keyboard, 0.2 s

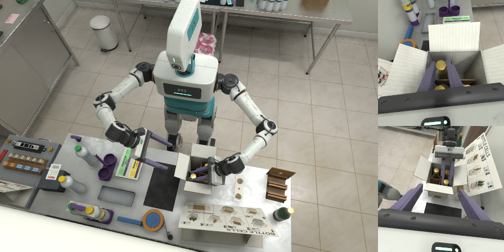R -124 965 376, 70 71 -10, -14 0 -99, 101. L -4 1123 326, -71 70 2, 3 0 100, 28. Base. Camera 1315, -2 88 48, 100 2 0

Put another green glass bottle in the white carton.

L> z15
